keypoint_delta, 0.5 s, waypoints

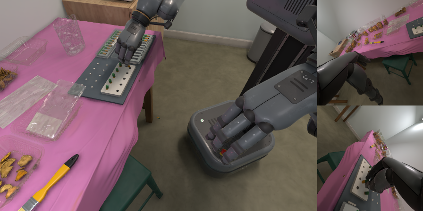R -116 405 535, -37 93 -3, -34 -17 -93, 2, tips 16 36 124, 24 58 125, 6 51 124, -13 41 62. L 153 270 162, 0 100 0, 93 0 37, 96, tips 17 13 122, 29 -106 123, 6 -107 125, -18 -107 121. Camera 1206, 0 78 62, 100 -1 0

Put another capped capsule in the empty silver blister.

R484492616573513502571519513t501504499i500496499m500500500r500500500 L500500500501501500501501501
